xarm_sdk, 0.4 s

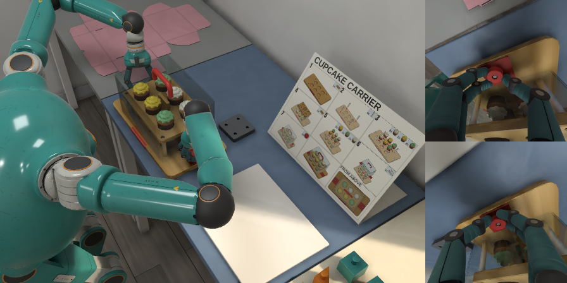R 440 -151 43, 10 23 -97, -91 41 0, 13, tips 0 -15 144, 12 9 144, -12 22 147. L 426 220 45, -11 -22 -97, 91 -41 -1, 17, tips 0 17 144, 12 -20 146, -12 -14 145. Base. Camera 27 -941 1044, 35 59 -73, 86 -52 -1
right.set_servo_cartesian([439.6, -151.1, 42.8, 179.7, 14.4, -114.2])
right.set_gripper_position(90)
right.move_thumb(0.0, -15.3, 144.1)
right.move_index(11.5, 8.6, 144.4)
right.move_middle(-11.5, 21.8, 146.6)
left.set_servo_cartesian([425.9, 219.8, 45.2, -179.5, 14.2, 65.8])
left.set_gripper_position(117)
left.move_thumb(0.0, 17.4, 144.0)
left.move_index(11.5, -20.5, 146.5)
left.move_middle(-11.5, -13.5, 145.0)
base.move(0.0, 0.0, 0.0)

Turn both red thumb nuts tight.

right.set_servo_cartesian([441.7, -147.9, 44.0, 179.9, 14.7, -114.5])
right.set_gripper_position(0)
right.move_thumb(0.0, 4.1, 134.4)
right.move_index(11.5, 9.6, 145.3)
right.move_middle(-11.5, -8.2, 132.7)
left.set_servo_cartesian([426.6, 223.0, 46.6, -179.8, 14.1, 80.2])
left.set_gripper_position(162)
left.move_thumb(0.0, 21.4, 144.6)
left.move_index(11.5, -24.1, 146.8)
left.move_middle(-11.5, -18.1, 145.6)
base.move(0.2, -0.2, 0.0)
